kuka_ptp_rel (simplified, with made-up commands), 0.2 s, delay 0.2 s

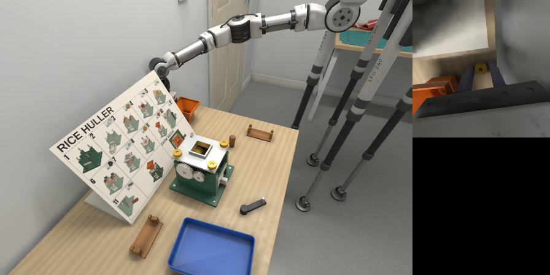R joints 29 80 -100 46 -86 72 138, 922 -54 17, 5 9 -99, 85 -53 0, 35. Torso joints 662. Base. Camera 897 734 614, -14 -71 -69, -97 22 -2

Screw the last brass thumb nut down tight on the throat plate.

PTP_REL {A1 -0.04, A2 -0.05, A3 -0.01, A4 -0.07, A5 -0.01, A6 -0.03, A7 -0.03}
GRIP(1.4)
